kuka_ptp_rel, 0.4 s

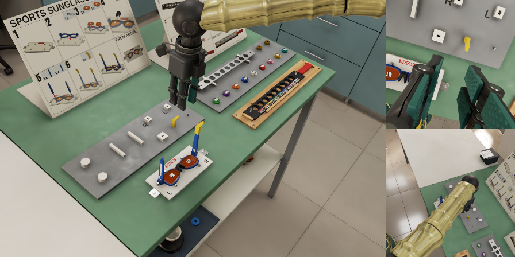R joints 142 43 29 92 -53 -72 36, 775 -401 153, 0 1 -100, -22 -98 -1, 30. Torso joints 527. Camera 446 314 802, 27 -67 -70, -88 -46 10

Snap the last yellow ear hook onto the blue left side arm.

PTP_REL {A1 -7.45, A2 -0.88, A3 0.57, A4 -7.12, A5 -0.26, A6 2.54, A7 -4.93}
